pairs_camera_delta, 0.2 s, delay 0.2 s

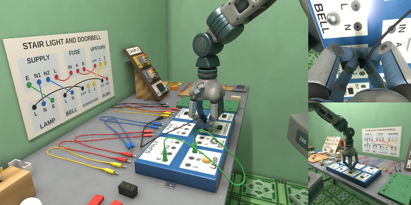R 174 72 767, 5 94 33, -27 -30 91, 5, tips 0 -8 155, 10 0 153, 0 15 155, -12 0 154. Base. Camera 396, -5 -94 -33

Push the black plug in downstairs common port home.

position x=+0 y=+3 z=+3 rotation rx=-0.2 ry=+0.0 rz=+0.0 grip=+16 thumb thumb_x=+0 thumb_y=-13 thumb_z=+3 index index_x=+11 index_y=+0 index_z=+5 middle middle_x=+0 middle_y=+4 middle_z=+2 ring ring_x=-7 ring_y=+0 ring_z=+4 | base forward=+0 left=+0 turn_left=+0.0
